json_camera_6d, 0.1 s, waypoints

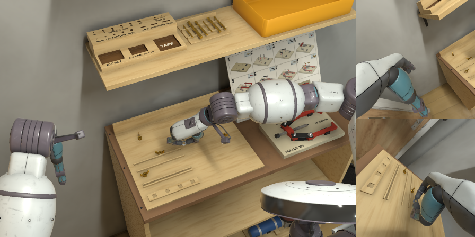R 18 88 1469, -7 43 90, -99 7 -11, 2, tips 24 40 133, 27 72 135, 9 54 86. L -340 114 1119, 2 69 72, 40 65 -64, 119, tips 22 14 152, 30 -130 154, 6 -130 154. Base. Camera 1195, -2 -69 -72
{"right": {"position": [0.018, 0.088, 1.469], "rotation": [0.106, 0.901, -0.420, -0.992, 0.066, -0.108], "gripper": 0.002, "thumb": [0.024, 0.040, 0.133], "index": [0.027, 0.072, 0.135], "middle": [0.009, 0.054, 0.086]}, "left": {"position": [-0.340, 0.114, 1.119], "rotation": [0.916, -0.303, 0.263, 0.400, 0.653, -0.643], "gripper": 0.119, "thumb": [0.022, 0.014, 0.152], "index": [0.030, -0.130, 0.154], "middle": [0.006, -0.130, 0.154]}, "base": [0.000, 0.000, 0.000]}

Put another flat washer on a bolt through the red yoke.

{"right": {"position": [0.062, 0.078, 1.477], "rotation": [0.024, 0.887, -0.461, -0.999, 0.005, -0.043], "gripper": 0.000, "thumb": [0.024, 0.043, 0.132], "index": [0.027, 0.069, 0.134], "middle": [0.009, 0.054, 0.086]}, "left": {"position": [-0.340, 0.114, 1.119], "rotation": [0.916, -0.302, 0.263, 0.400, 0.653, -0.643], "gripper": 0.119, "thumb": [0.022, 0.014, 0.152], "index": [0.030, -0.130, 0.154], "middle": [0.006, -0.130, 0.154]}, "base": [0.000, 0.000, 0.000]}
